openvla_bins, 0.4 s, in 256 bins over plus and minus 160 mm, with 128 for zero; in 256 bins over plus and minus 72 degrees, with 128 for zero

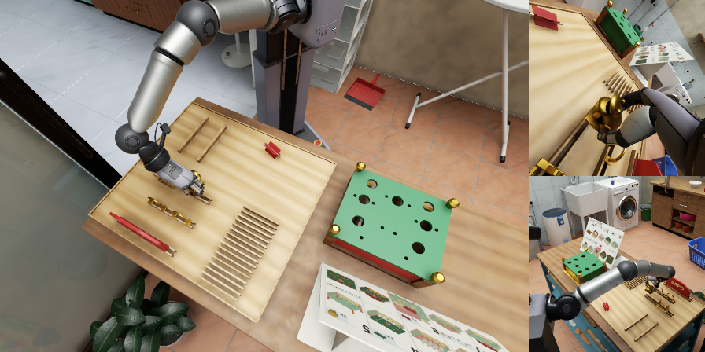R -203 31 733, 3 48 88, 87 42 -26, 41, tips 13 12 105, 20 65 105, 5 65 105, -9 35 49. Base. Camera 748, -3 -48 -88

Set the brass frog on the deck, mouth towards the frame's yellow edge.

128 127 126 128 128 128 84 128 128 128 128 128 128 128 128 128 128 128 128 128 128 128
